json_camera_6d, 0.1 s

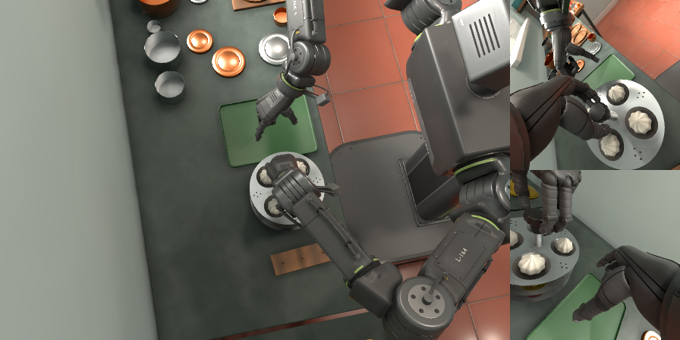R 48 -92 1327, 11 49 86, -90 41 -12, 56, tips 12 -7 104, 12 86 105, 6 36 62, -9 34 55, -18 33 50. L 72 23 1258, 3 40 92, 21 89 -40, 39, tips 13 -14 104, 20 -65 106, 5 -66 106, -9 -34 50, -19 -34 45. Base. Camera 1402, 0 -27 -96
{"right": {"position": [0.048, -0.092, 1.327], "rotation": [0.413, 0.767, -0.490, -0.904, 0.412, -0.117], "gripper": 0.056, "thumb": [0.012, -0.007, 0.104], "index": [0.012, 0.086, 0.105], "middle": [0.006, 0.036, 0.062], "ring": [-0.009, 0.034, 0.055], "little": [-0.018, 0.033, 0.050]}, "left": {"position": [0.072, 0.023, 1.258], "rotation": [0.977, -0.205, 0.061, 0.212, 0.892, -0.398], "gripper": 0.039, "thumb": [0.013, -0.014, 0.104], "index": [0.020, -0.065, 0.106], "middle": [0.005, -0.066, 0.106], "ring": [-0.009, -0.034, 0.050], "little": [-0.019, -0.034, 0.045]}, "base": [0.000, 0.000, 0.000]}

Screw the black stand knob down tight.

{"right": {"position": [0.047, -0.092, 1.327], "rotation": [0.413, 0.768, -0.490, -0.904, 0.411, -0.117], "gripper": 0.056, "thumb": [0.012, -0.008, 0.104], "index": [0.012, 0.086, 0.105], "middle": [0.006, 0.036, 0.062], "ring": [-0.009, 0.034, 0.054], "little": [-0.017, 0.032, 0.050]}, "left": {"position": [0.073, 0.022, 1.256], "rotation": [0.668, -0.716, 0.205, 0.739, 0.605, -0.297], "gripper": 0.040, "thumb": [0.013, -0.013, 0.104], "index": [0.020, -0.066, 0.106], "middle": [0.006, -0.065, 0.106], "ring": [-0.009, -0.033, 0.053], "little": [-0.018, -0.034, 0.048]}, "base": [0.000, 0.000, 0.000]}
